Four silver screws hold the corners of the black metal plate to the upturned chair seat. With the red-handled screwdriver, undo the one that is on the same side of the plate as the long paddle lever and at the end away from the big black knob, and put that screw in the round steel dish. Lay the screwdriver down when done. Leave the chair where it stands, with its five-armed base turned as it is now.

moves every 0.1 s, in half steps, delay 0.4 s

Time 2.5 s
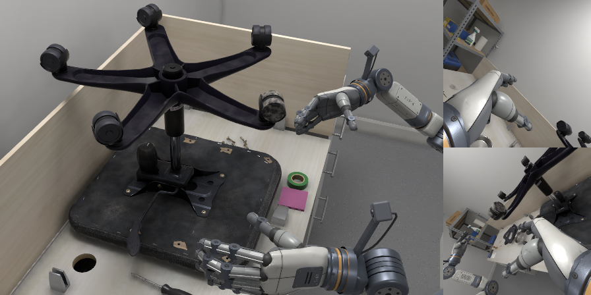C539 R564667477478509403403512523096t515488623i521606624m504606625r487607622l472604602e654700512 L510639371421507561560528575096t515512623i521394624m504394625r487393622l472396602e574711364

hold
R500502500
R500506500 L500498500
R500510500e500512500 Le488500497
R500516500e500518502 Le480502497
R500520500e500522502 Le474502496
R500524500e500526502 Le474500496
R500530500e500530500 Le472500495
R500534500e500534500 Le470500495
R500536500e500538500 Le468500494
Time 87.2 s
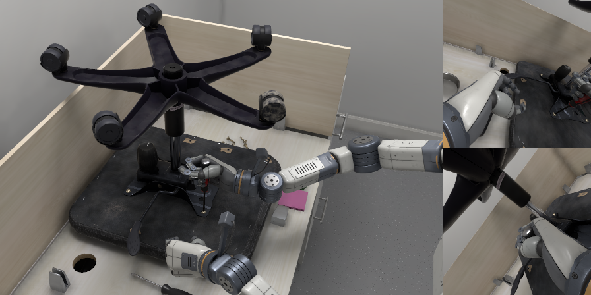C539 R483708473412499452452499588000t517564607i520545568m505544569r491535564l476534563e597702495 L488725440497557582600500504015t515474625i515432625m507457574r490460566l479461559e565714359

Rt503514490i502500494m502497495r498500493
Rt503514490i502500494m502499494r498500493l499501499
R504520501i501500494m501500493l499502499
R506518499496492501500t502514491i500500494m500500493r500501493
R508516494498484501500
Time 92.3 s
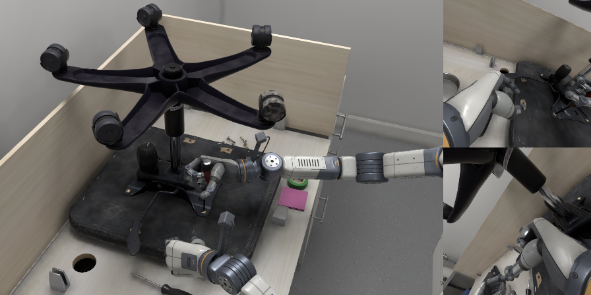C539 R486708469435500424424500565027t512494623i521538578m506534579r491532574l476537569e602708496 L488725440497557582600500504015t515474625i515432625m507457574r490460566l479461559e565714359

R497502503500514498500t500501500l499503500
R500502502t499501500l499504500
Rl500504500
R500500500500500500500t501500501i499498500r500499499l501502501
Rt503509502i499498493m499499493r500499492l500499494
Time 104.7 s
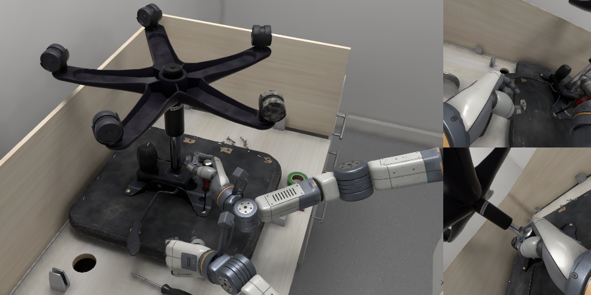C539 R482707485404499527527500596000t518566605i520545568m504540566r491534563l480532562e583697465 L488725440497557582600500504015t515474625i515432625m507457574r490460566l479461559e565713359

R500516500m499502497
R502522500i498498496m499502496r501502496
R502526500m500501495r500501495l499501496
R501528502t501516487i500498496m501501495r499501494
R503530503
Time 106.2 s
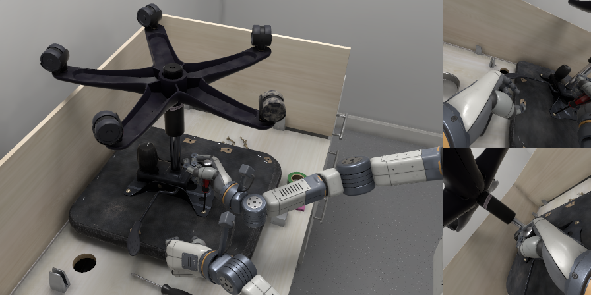C539 R481708482400500506506500600000t516566605i521545567m505541566r491535565l479532562e588703477 L488725440497557582600500504015t515474625i515432625m507457574r490460566l479461559e565714359

R514520466499412504500i499496498m500497494r500502495e545474593
R518520469500418502500e537478569
R517522480499438498500i498498496m499495496r501505502l500501499e526492537
R515522487499458498500t500516487r502505502l500501498e517506516
R512524495499476498500i498498496m498494497r502505502
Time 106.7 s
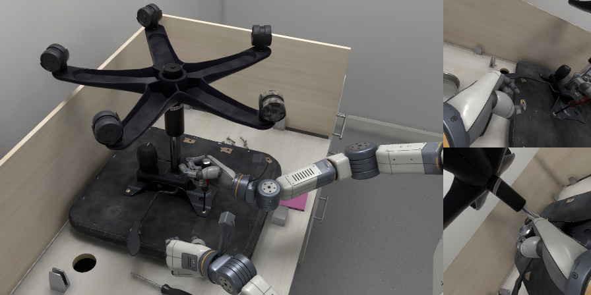C539 R482708474410498457457499590000t517566606i522545568m506543567r490533559l478533558e597701495 L488725440497557582600500504015t515474625i515432625m507457574r490460566l479461559e565713359

Rt499516486m499495496r501505502
R509522496499494498500l499501498
Ri500497496m502499493r498504500l499501497
hold
Rt503515487i501497496m502501495r498501495
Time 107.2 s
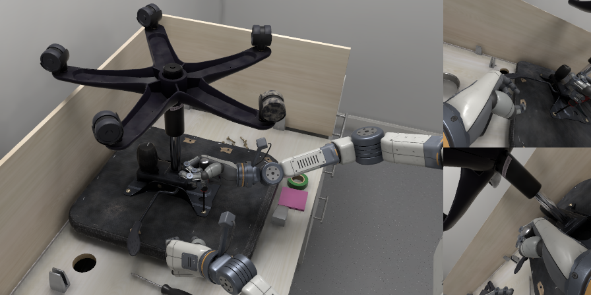C539 R485708470427499432432499573000t516566606i520546568m504539568r492535562l479533558e599699500 L488725440497557582600500504015t515474625i515432625m507457574r490460566l479461559e565713359

Rt504515488i501497497m502501495r498500494
Rm502500493r498501494l499501497
Ri501496497r498501494
Rt503514488i500496497
Ri499496497m501500493r500502497
hold
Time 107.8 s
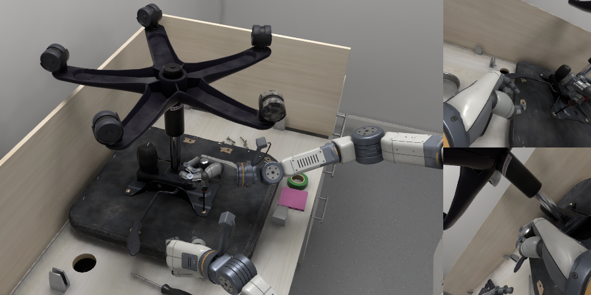C539 R485708470427500431431499573000t518566606i521546568m505538568r490535561l478533558e599699500 L488725440497557582600500504015t515474625i515432625m507457574r490460566l479461559e565713359

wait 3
Rt494492506i500498503m500499505r500499506l500500506
Rt488477512i500499503m500501507r500500507
Rt489478510i500499504m501501507r500500507l501501506
Rt491476508i500499504m501501508r500501508l501502507
Rt501469508i500496501m500502508r500500506l501502507
Rt504467507i499495499m499500505r500499504l501502506
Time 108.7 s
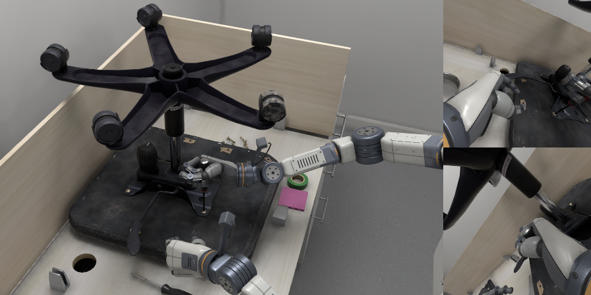C539 R485710470428501431431500572000t516558612i521544572m506536569r490533564l478533562e600699500 L488725440497557582600500504015t515474625i515432625m507457574r490460566l479461559e565713359

Rt504470503i499495499m499498502r501498502l501499502
Rt501477499i499497501m500496500r501498502l501497501
Rt501486499i500498502m500497501r501498503
Rt502492500i500498502m500498503r500499504l501498502
Rt503496501i500497502m499499504r500499504l501499503
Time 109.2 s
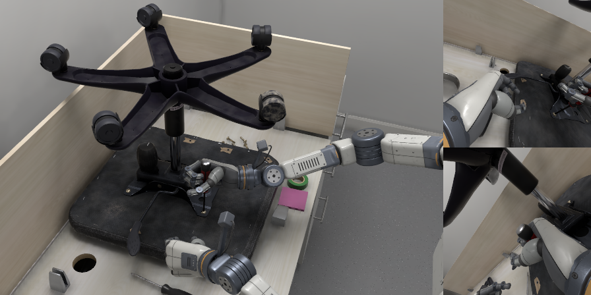C539 R486711470428500430430500572007t511517625i521540573m507538579r490533572l479535570e600700500 L488725440497557582600500504015t515474625i515432625m507457574r490460566l479461559e565713359

Ri499497501m499499504r500500504l501500503
R498500501500502500500i499497501r500500503l501500502
R497496505500514502500i499498502
R494494509500526502500t500495499i500498503
R491496510500534498500t500496499i500499503
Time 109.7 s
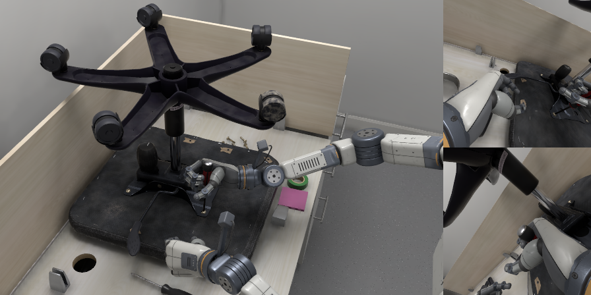C539 R486711470428499430430500572022t514498624i520535577m506534583r491530578l480531573e600700500 L488725440497557582600500504015t515474625i515432625m507457574r490460566l479461559e565713359

R491498512500536498500t501501500i500499503
R489496520500548500500i500499503
R490492524500562500500t500499500i500499503
R493490527500570500500t500499500i500499503
R495492530499570498500t500501500i500499503
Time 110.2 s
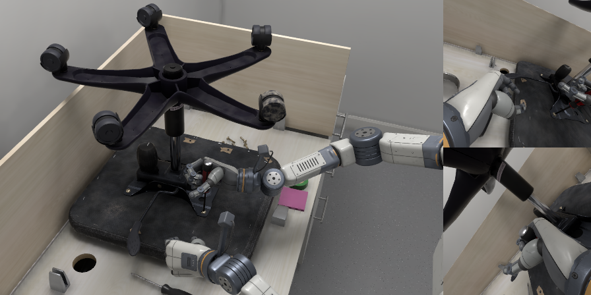C539 R484710473414499449449500586023t514494624i520532580m505533584r491530580l480532574e598699498 L488725440497557582600500504015t515474625i515432625m507457574r490460566l479461559e565713359

R500494527498562500500
R503494521500552500500t500502500
R504494517500546500500t500499500
R503496511500530500500t499500500
R501498502500512500500t499500500
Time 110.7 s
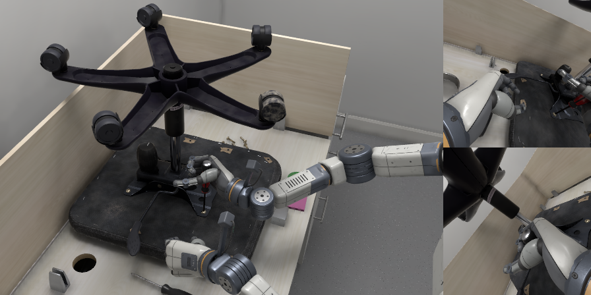C539 R481708481400500500500500600021t515497624i520531585m505533584r491530580l480532574e590700484 L488725440497557582600500504015t515474625i515432625m507457574r490460566l479461559e565713359

Rt500501500
R500500502
Rt501499500
Rt500498500i500501496m500500495r500500495l501500496
Rt499505500i499500495m500497491r500498491l501498493
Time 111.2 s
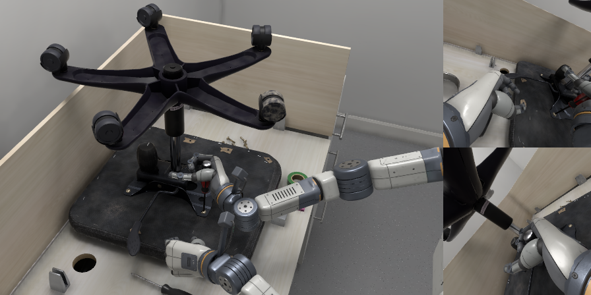C539 R482707486404500527527500596020t514497624i520531586m505533584r491530580l480532574e583697465 L488725440497557582600500504015t515474625i515432625m507457574r490460566l479461559e565713359

Rt498519502m500498491l501498493
Rt497526502i500500495m500499493r500499492l501499493
Rt499527501i500501496m500501496
Rt503531496m500502497r500501496l500501496
Rt505531492i500501497m500502497r500502497l501502497
Rt507530490i500501497m500502497r500502497l501502497
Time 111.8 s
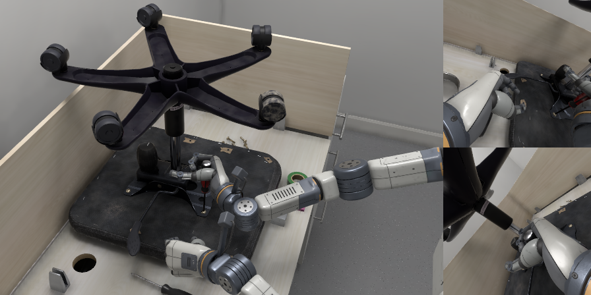C539 R482707486404500527527500596009t514508626i519531581m505531575r491529572l480530567e583697465 L488725440497557582600500504015t515474625i515432625m507457574r490460566l479461559e565713359

Rt506528486i500501495m500502496r499502497l501502497
Rt506527484i500500495r499502497l501502496
Rt506525482i500500494m500502496r499502497
Rt506523480i500499494m500502496r500502497l502502496
hold
